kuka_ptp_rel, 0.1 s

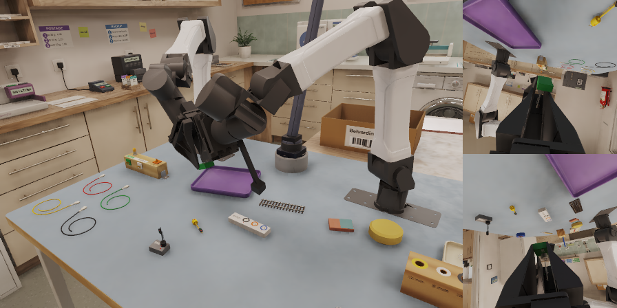R joints 29 -9 124 25 52 -35, 318 -60 123, 15 78 -60, -98 19 1, 24. L joints 35 7 108 24 35 -43, 319 -31 145, -17 -89 -43, 98 -18 -2, 25. Camera 755 422 424, -69 -61 -40, -64 76 -6

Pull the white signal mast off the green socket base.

R: PTP_REL {A1 0.00, A2 -0.03, A3 0.01, A4 -0.07, A5 -0.01, A6 0.00}
R: GRIP(14.0)
L: GRIP(0.8)
